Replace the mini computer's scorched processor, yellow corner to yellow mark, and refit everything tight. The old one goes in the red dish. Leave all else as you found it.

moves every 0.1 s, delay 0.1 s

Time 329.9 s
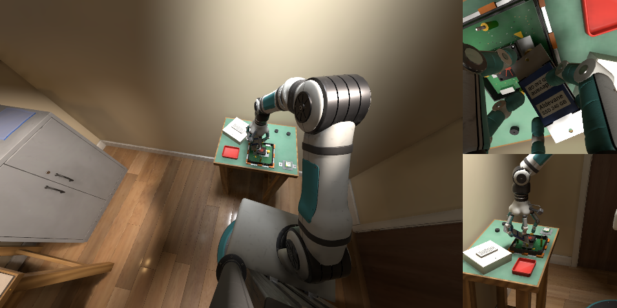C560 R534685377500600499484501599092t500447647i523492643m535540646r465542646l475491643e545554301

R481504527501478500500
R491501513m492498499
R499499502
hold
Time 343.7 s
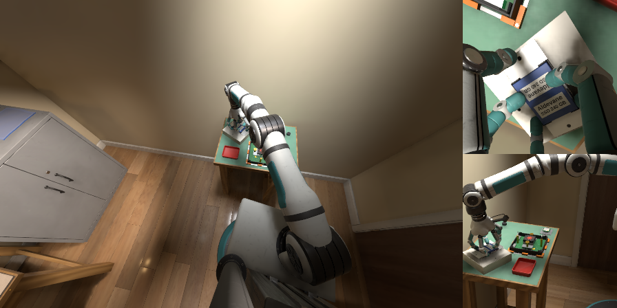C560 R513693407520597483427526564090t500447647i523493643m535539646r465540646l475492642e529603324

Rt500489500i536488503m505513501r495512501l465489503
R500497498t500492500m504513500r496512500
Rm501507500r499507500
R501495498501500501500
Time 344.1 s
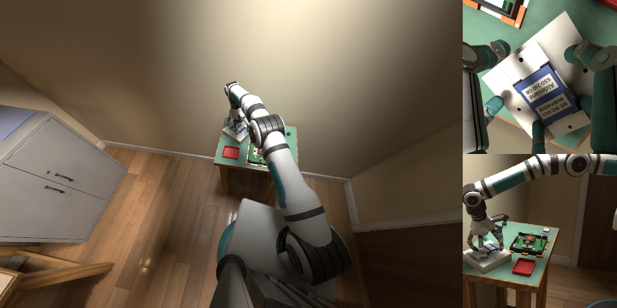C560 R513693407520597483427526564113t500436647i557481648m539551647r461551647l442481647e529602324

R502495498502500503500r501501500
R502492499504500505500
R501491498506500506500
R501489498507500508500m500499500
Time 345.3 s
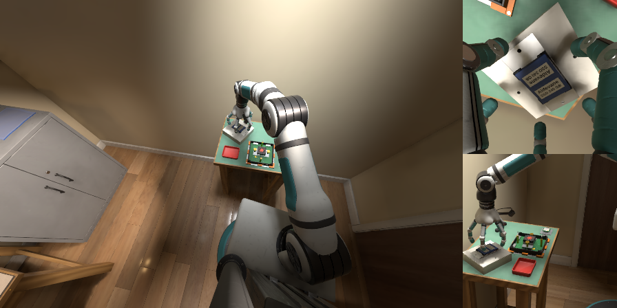C560 R513686407500600500425500566116t500434647i562480647m539553647r461554647l437480647e535579317

hold
Rt500498500i503499500m500501500r499501500l497499500
Rt500492501i516495499m504506501r496505501l489496500
Rt500486502i530491496m509513501r491512501l468490495
Rt500482501i541487487m510514501r490514501l461487489
Rt500485499i536488483m510514499r490514499l467489486
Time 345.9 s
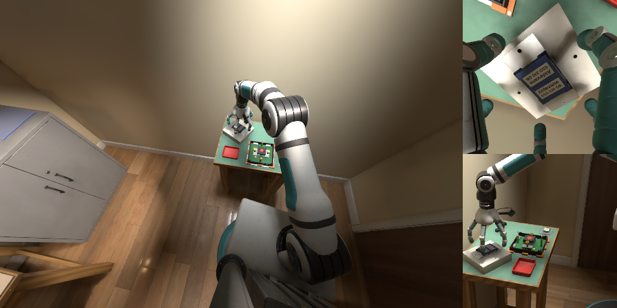C560 R513686407500600500425500566125t500429647i571477647m541557647r459557647l431477647e535579317

Rt500490498i521493487l483494490
Ri510497492l489497492
Rl493498494
Rl495499496
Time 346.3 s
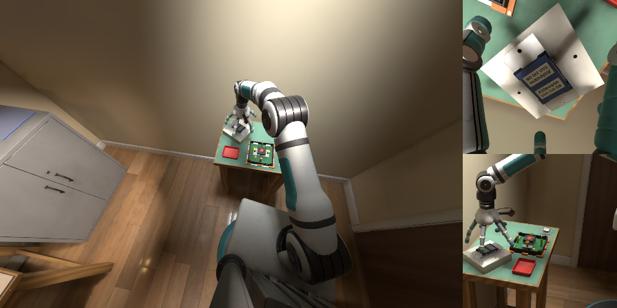C560 R513686407500600500425500566158t500411647i611464631m553573647r447573647l392465634e535579317

R501497498t500507500m498497500r502497500
R502495497t500510500m496494500r504494500l498499498
R503494495500501500500t500512500m494492500r505492500
R506495492500502500500t500510500m494492500r506492500
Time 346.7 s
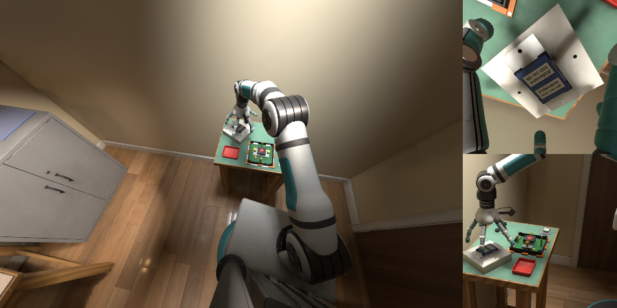C560 R513685407500600500425500566155t500416647i613464630m551570647r450570647l389464631e535578317

R508496489500505500500t500507500m494492499r506491499
R509496488501508500500t500505500m494492500r506491500
R510498486500510500500t500504500m494492500r506492500
R511498485500513501500t500505500m494491500r506492500
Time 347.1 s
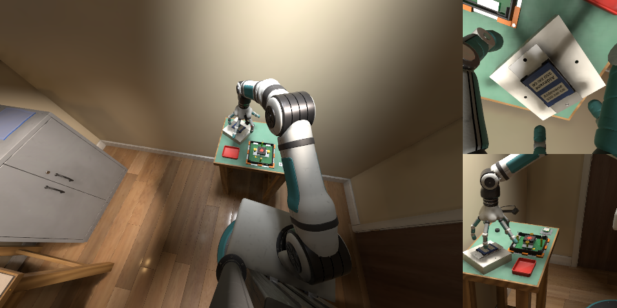C560 R516684403500600500430500571130t500427647i613464630m543559647r457559647l388464630e537574315

R512499484500516501500t500506500m493491500r507491500
R513499483500518500500t500507500m493491500r507491500
R514499482500519500500t500508500m493491500r507491500
R514500482500519500500t500508500m493491500r507491500
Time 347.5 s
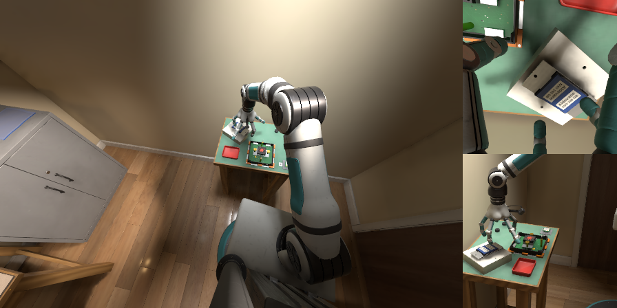C560 R520684398499600500444499583112t500433647i613464630m537551647r463550647l388464630e539568311

R514500481500519500500t500508500m493491500r507491500
R514500481500520500500t500508500m493490500r507490500
R514499481500520500500t500508500m493490500r507490500
R514499482499519500500t500509500m497495500r503495500
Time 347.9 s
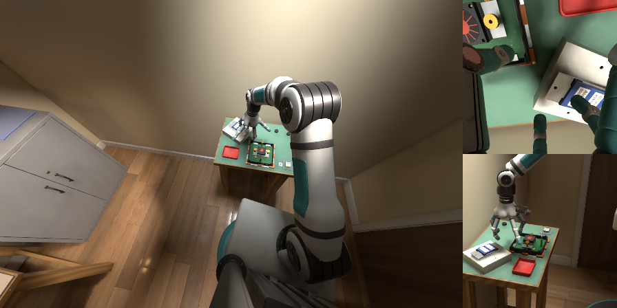C560 R527684390500600501474499597085t500444647i613464630m528539647r472539647l388464630e542562307

R514500482499519500500t500510500m497495500r503495500
R515501481500519500500t500511500m498497500r502497500
R514500481500519500500t500505500m499499500r501499500
R514499481500520500500t500506498i499500501m495494498r505494498l500500499
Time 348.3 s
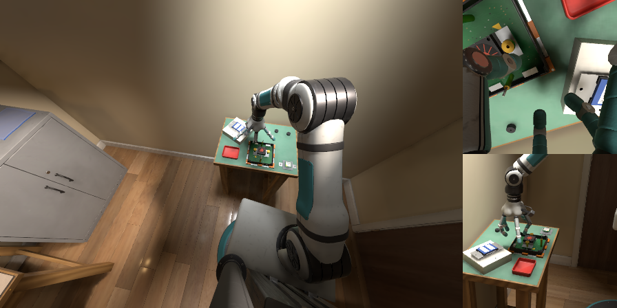C560 R533685382500600500503500600067t500455647i613464630m523532647r477532647l388464630e544557304

R514499482500520500500t500502500i500500499m499499500r501499500l499500499
R514500482500519500500t500502500
R513500483500518500500t500507498i499500500m497495498r503495498l499500499
R512501484500516500500t500501500i502499498m501501500r499501500l497499497
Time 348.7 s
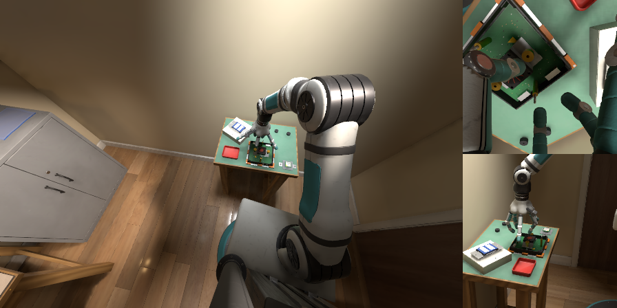C560 R538685375500600501531500595059t500460646i610464631m521530647r479529646l390464632e547553300

R512501485500513500500t500501500i502499498l496499496
R511501486500511500500l496499496
R509501488500508500500t500500501i504499496
R507503489500505500500l496499496
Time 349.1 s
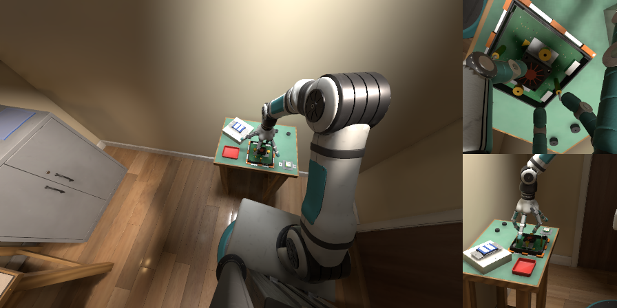C560 R543686369500600501550500586058t500462646i609465633m522530646r478530646l390464632e549550297

R506504492
R504504495500501500500
R502503497
hold
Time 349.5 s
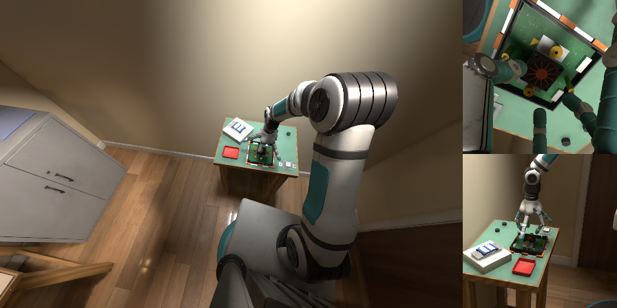C560 R545688366500600501555500584059t500463647i609465633m522530646r478530646l389464631e550550296

hold
hold
R501505499
R501512499
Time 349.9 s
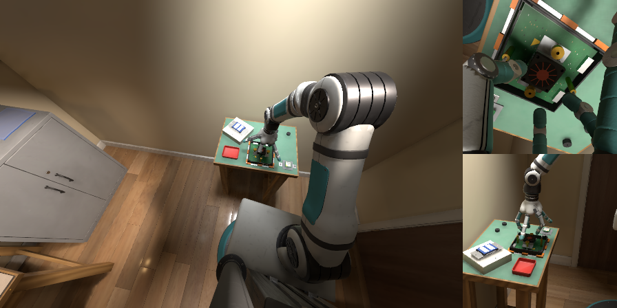C560 R546688366500600501555500584059t500463647i609465633m522530646r478530646l389464631e550550297

R501518499499500500500
R500519500
R500516500
R501511499
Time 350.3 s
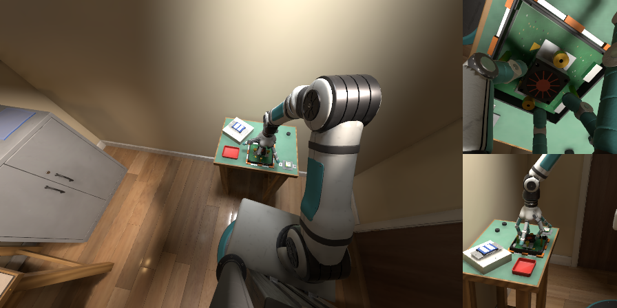C560 R546695366500600499555501584059t500463647i609465633m522530646r478530646l389464631e550554301

R501505498
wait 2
Rt500502500m499499500r501499500l498499498
Rt500505500m497496500r503496500
Rt500505500
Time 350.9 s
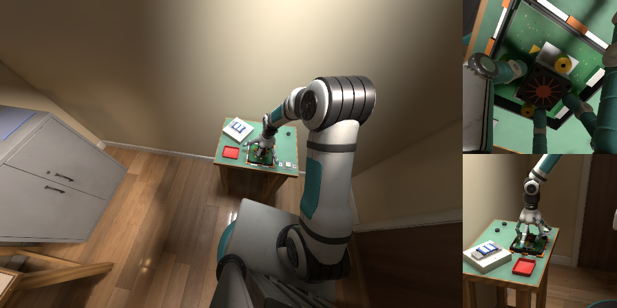C560 R546698366500600500555500584059t500463647i609465633m522530646r478530646l389464631e550556303

Rt500505500m497496500r503496500
Rt500505500m500501500r501499500
Rt500503499i503499497m498498499r501498499
Rt500504498i500500499m497496498r502497498l502500501
Ri498500502l504501503
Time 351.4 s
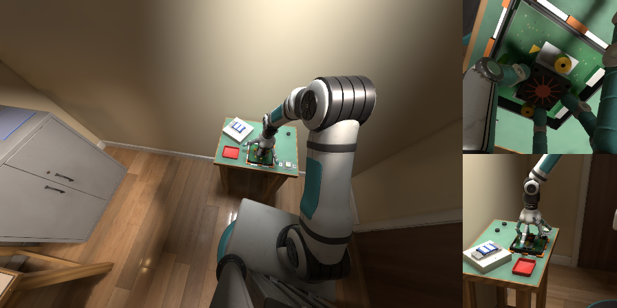C560 R546698366500600500555500584051t500468647i609465633m521529647r480527647l389464631e550556303

Rt500505498i497501502m496494498r503496498l504501504
Ri498500501r503496499l502501502
hold
Ri495502503m497495499
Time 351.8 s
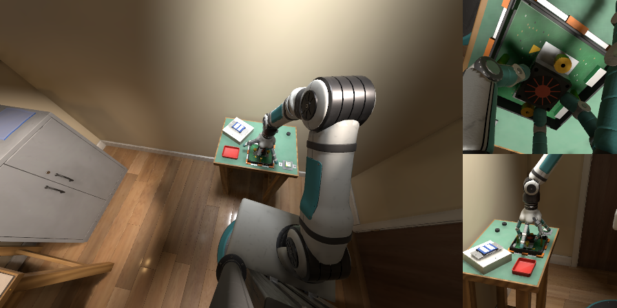C560 R546698366500600500555500584050t500468647i605466636m520528646r481527646l395466636e550556303

R500495499i494502504l501500501
R501489499i494502504r503497499
R502482499
R505478500500501500500
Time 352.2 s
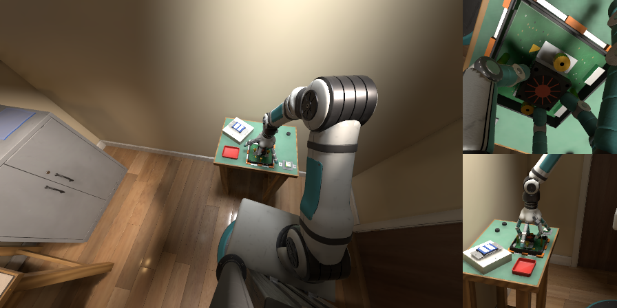C560 R546697366500600500555500584050t500468647i600467639m520527647r481526646l395466636e550555302

R516483503500503500500
R529493507500504500500
R541504510500507500500
R548510512500509500500
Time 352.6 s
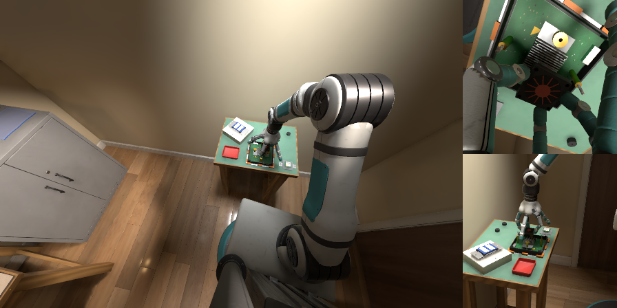C560 R552690368500600500557500582050t500468647i598468640m520527647r481526646l396466637e553552299

R550513513500509500500
R550514513500509500500
R548516512500509500500m495496498
R544518511500509500500
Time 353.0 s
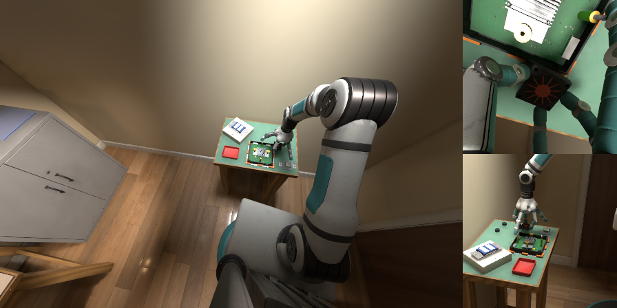C560 R572696374499600499568501574050t500468647i599468640m520527647r481526646l396466637e563559305

R531518507501506499500
R518516503
R507509501
R503502500500500500500
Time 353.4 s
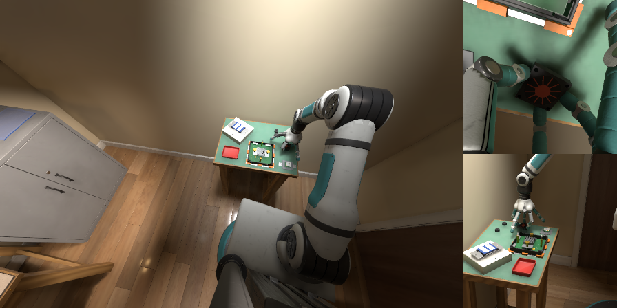C560 R586704377499600499574501567050t500468647i598468640m520528647r481526646l396466637e570566310

hold
hold
hold
R500501499501500500500
R500503499
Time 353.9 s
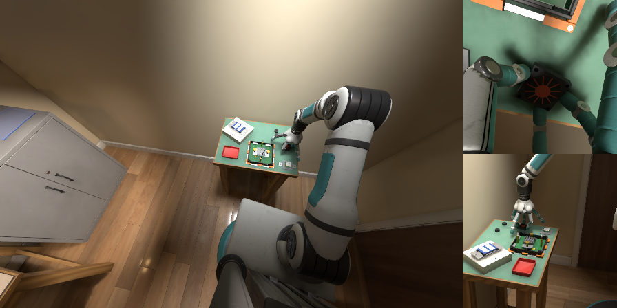C560 R587705377499600499574501567050t500468647i598468640m520528647r481526646l396466637e571567310

R500503499501501499500
R500503499
R500503499501500500500m497495498r504498499
R501503499
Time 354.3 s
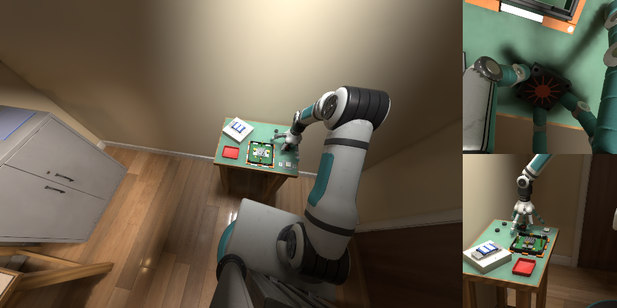C560 R586706378500600500575499567050t500468647i598468640m520528647r481526646l396466637e570568311

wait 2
R500499499
hold
Rt500504499m497496498r502498499
Rt500501500m499499500r501499500
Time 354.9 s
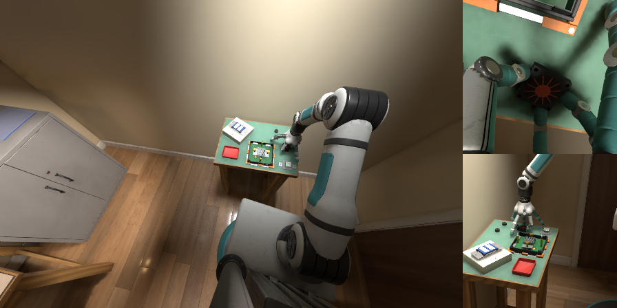C560 R586707378500600501574499567050t500468647i598468640m520527647r481527647l396466637e571568311

Rt500499500m500501500r500501500
Rm500501500
Rt500499500m500501500r499501500
Rt500499500m501501500r499501500
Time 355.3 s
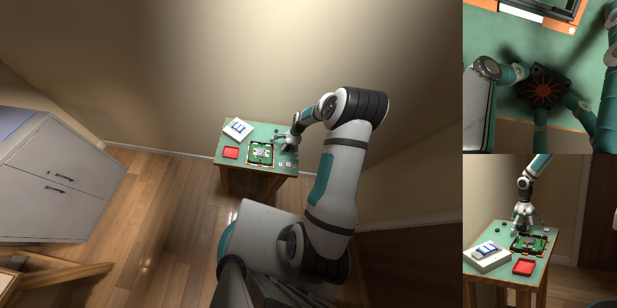C560 R586707378500600501574499567052t500467647i598468640m521529647r481528647l396466637e571568311

Rt500497500m502502500r498503500
Rt500497500m502503500
Rt500497500i506498496m501501500l496499497
Ri510497493r499501500l494498495
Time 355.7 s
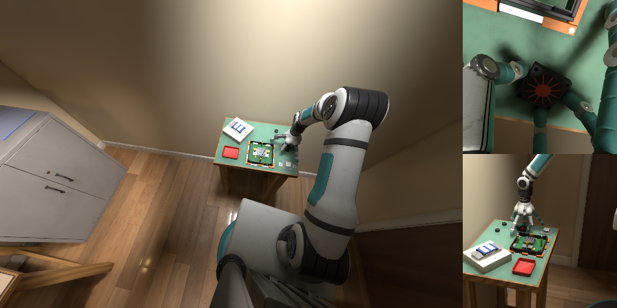C560 R586707378500600501574499567058t500464647i598468640m523531647r479530647l396466637e571568311

Ri511497492
R501496499i509497493m499500500l496499496
R501492499l496499496
R500490499i503499497
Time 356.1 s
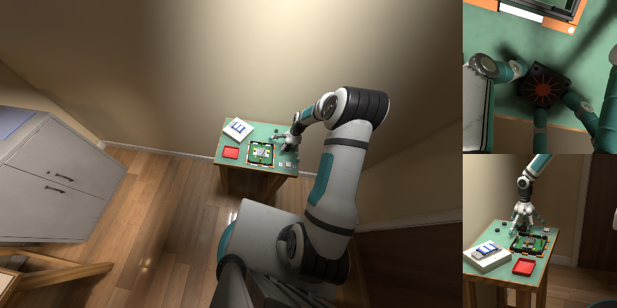C560 R587707378500600501574499567059t500463647i611464631m523531647r478531647l391464633e571568311

R500490498l497499498
Ri501500499
Ri504499496l496499496
Ri504499496l497499497
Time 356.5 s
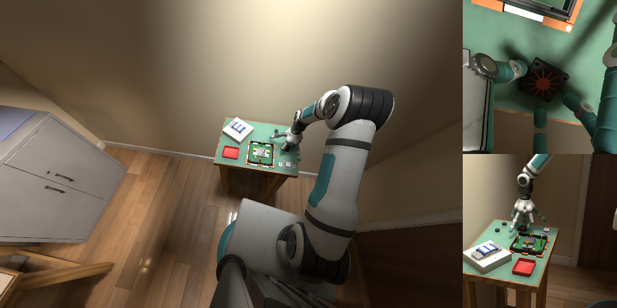C560 R586704377500600501574499567059t500463647i610464632m522531647r478531647l390464631e570566310

hold
Ri503499497
R501497499i502499498
hold
R500497499i503499497
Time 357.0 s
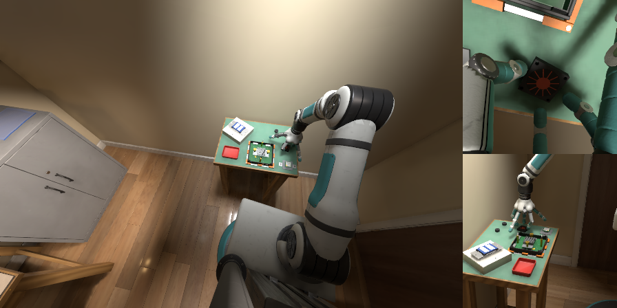C560 R587703378500600501574499567059t500463647i611464631m522531647r478531647l387463629e570566309

R500498499
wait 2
Rt500497500i501500499m501502500r498502500l501500501
Rt500484503i494502504m509512503r491512503l508502506
Rt500468504i485505511m520527504r480527504l517506513
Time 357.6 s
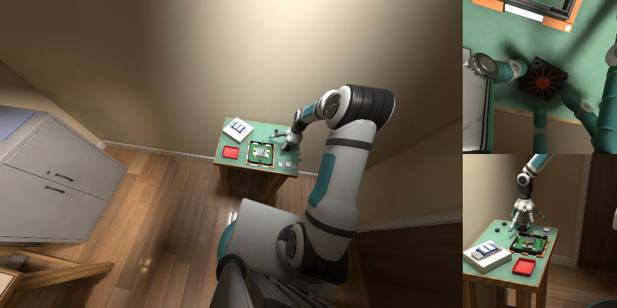C560 R586703378500600501574499567062t500461647i611464631m523532647r478532647l387463629e570566309

Rt500459501i478507513m527536500r473536500l523508515
Rt500464497i482506509m523531496r477531496l520507512
Rr486519495
Rt500487497i496501501
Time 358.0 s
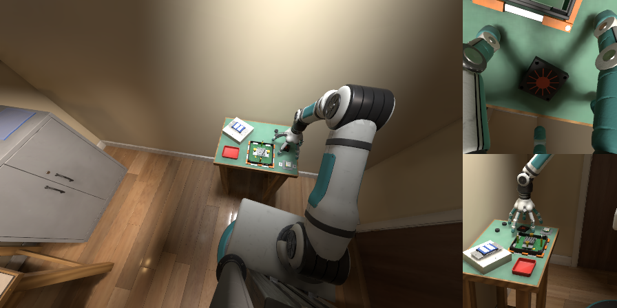C560 R586703378500600501574499567151t500417649i587472646m549568649r451568648l410471645e570566309

Rl503501501
Rt500497499
Rt500501500
R500498499t500505500i496501500m498497500r502497500l503501500
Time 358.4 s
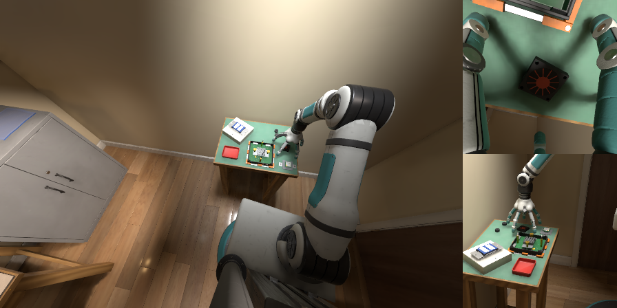C560 R586703378500600501574499567158t500409647i586472646m553572647r447573646l415472647e570566309

R500497499500501500500t500508500i493502500m496494500r504494500l506502500
R499495498500502500500t500510500i491503500m494492500r506492500l509503500
R497494497500503500500t500511500i490503500m494492500r506491500l510503500
R495493497500505500500t500509500i490503500m494492500r506491500l510503500
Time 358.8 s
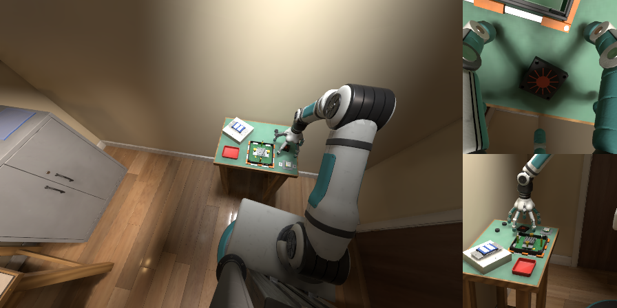C560 R586702377500600501576499565146t500418647i577475647m548565647r452565647l422475647e570565309

R494493497500508500500t500507500i490503500m494491500r506491500l510503500
R494494497500511500500t500505500i489504500m493491500r507491500l511503500
R494494496500513501500t500505500i489504500m493491500r507491500l511504500
R493494496500515501500t500506500i489504500m493491500r507491500l511504500
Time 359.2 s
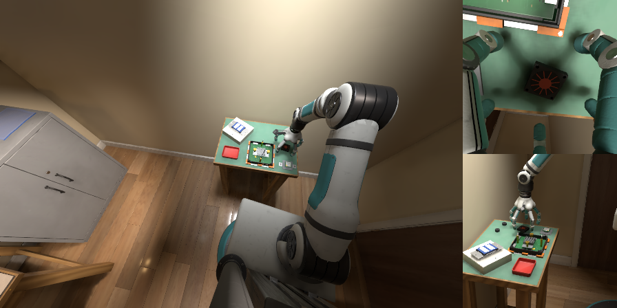C560 R583700376500600501584499555123t500428647i565479647m540555647r460555647l435479647e568563308

R492495495500517500500t500507500i489503500m493491500r507491500l511504500
R492495495500518500500t500508500i489503500m493491500r507490500l511503500
R492494496500518500500t500509500i489504500m493490500r507490500l511503500
R492494496500518500500t500509500i489504500m493490500r507490500l511504500
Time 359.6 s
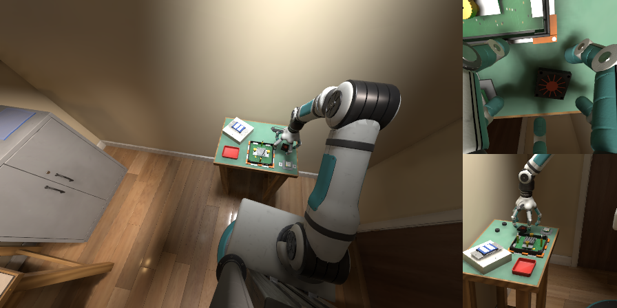C560 R580698375500600501595500532099t500436647i552483647m532545647r468544647l448483647e567561306

R492495495500518500500t500509500i489504500m493490500r507490500l511504500
R492495495500519501500t500509500i488504500m493490500r507490500l512504500
R492495496500519501500t500510500i488504500m493490500r507490500l512504500
R492495496500518500500t500511500i488504500m493490500r507491500l512504500
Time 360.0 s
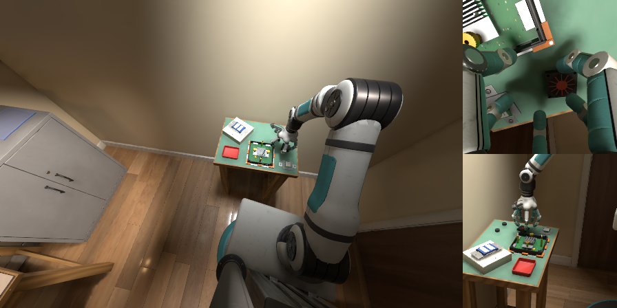C560 R576696373500600501600500505073t500448647i539487647m524533647r476532647l461487647e565559305

R491495495500518500500t500511500i489504500m493490500r507491500l512504500
R491495495500518500500t500511500i489504500m493490500r507490500l511504500
R492495495500518500500t500511500i489504500m493490500r507490500l511504500
R492494496500518500500t500511499i494502499m496495499r504495499l506502499
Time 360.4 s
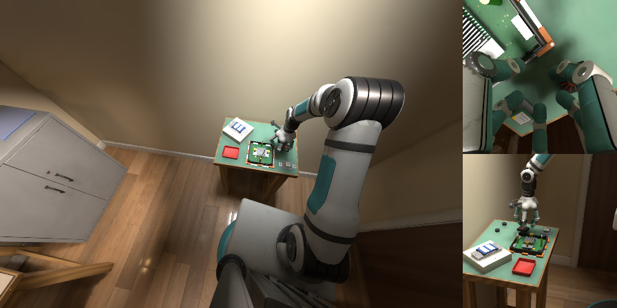C560 R573694372500600500598500481050t500460647i528491647m517523647r483523647l472491647e563557303

R492494496500519500500t500511499i495501499m497496499r503496499l506501499
R492495496500519501500t500511500
R491495495500518501500t500503500i497501499m498497499r502497499l503501499
R491495495500518500500t500506497i487504494m492489494r508489494l512504494
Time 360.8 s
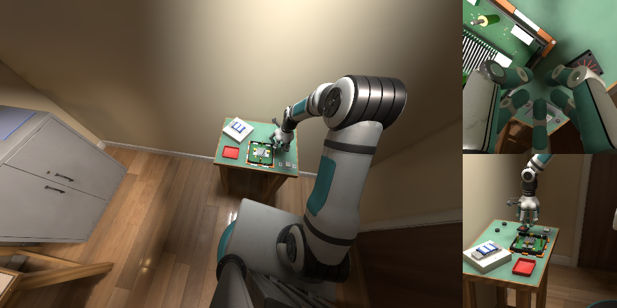C560 R569692371500600500588501452029t500475647i520493646m512517646r488517646l480493646e561555301

R492495495500518500500t500502500i499500500m500500501r500500501l500500501
R492495496500519500500t500504500m501502501l498499501
R492495496500519500500t500502502i506498503m504505503r496505503
R492495495500518500500t500503499i497501499m498497498r502497498l503501498
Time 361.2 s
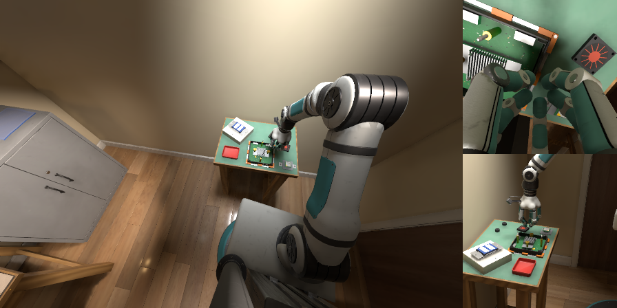C560 R565691369500600500574500433022t500478646i516495645m510514646r490514646l484494646e559553300

R492495495500518500500t500501500i501500500m501501500r499501500l499500500
R492495496500518500500i501500501l499500501
R491495496500518501500
R492495495500517501500
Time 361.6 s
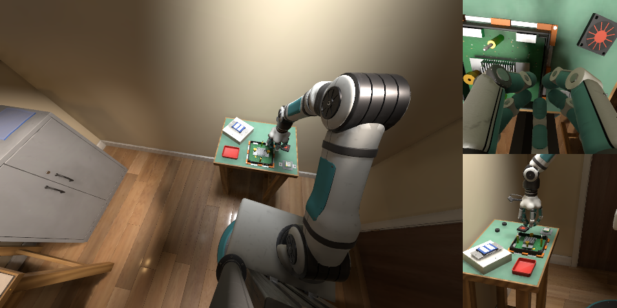C560 R561689368500600500550500413023t500480646i518494646m511515646r489515646l482494646e557551298

R492496495500515500500
R493497496500513500500
R493497496500511500500
R493498496500508500500
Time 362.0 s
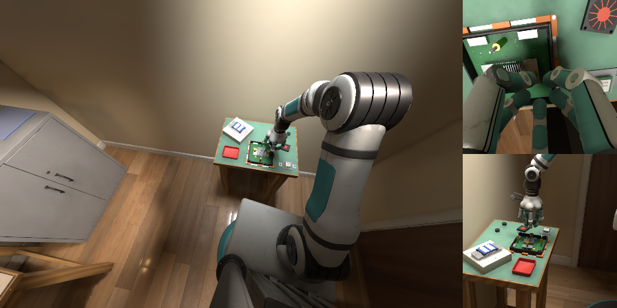C560 R558687366500600500530500405025t500479646i519494647m512516646r488516646l481494647e556550297

R493499496500505500500
R495500496500503500500
R497501497500502500500
hold
